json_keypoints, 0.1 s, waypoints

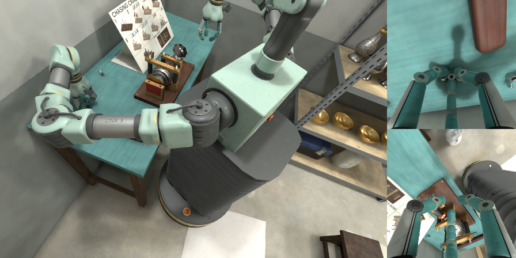R 403 -250 1030, 0 0 -100, -76 65 0, 28, tips 0 -22 147, 19 11 147, -19 11 147. L 544 337 815, 0 0 -100, -66 75 0, 16, tips 0 14 147, 14 -8 147, -15 -9 147. Base. Camera -83 478 1522, 27 -50 -83, -71 -68 18
{"right": {"points": [402.2, -249.4, 1149.5, 420.8, -265.1, 1029.6, 384.4, -234.3, 1029.4], "thumb": [0.0, -21.7, 146.8], "index": [19.0, 11.0, 146.6], "middle": [-19.2, 10.5, 146.8]}, "left": {"points": [543.7, 336.6, 935.3, 531.9, 350.5, 815.4, 555.6, 323.5, 815.3], "thumb": [0.0, 14.5, 147.2], "index": [14.1, -8.2, 147.1], "middle": [-14.7, -8.7, 146.9]}, "base": [0.0, 0.0, 0.000]}

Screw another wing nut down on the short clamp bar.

{"right": {"points": [402.1, -249.5, 1149.2, 420.7, -265.3, 1029.3, 384.3, -234.5, 1029.1], "thumb": [0.0, -21.4, 146.1], "index": [18.2, 10.3, 146.4], "middle": [-18.8, 11.0, 146.8]}, "left": {"points": [543.8, 336.6, 935.1, 537.3, 344.6, 815.1, 550.5, 329.5, 815.1], "thumb": [0.0, 13.5, 147.2], "index": [9.1, -5.2, 147.1], "middle": [-14.7, -7.7, 146.9]}, "base": [-0.1, 0.1, 0.000]}
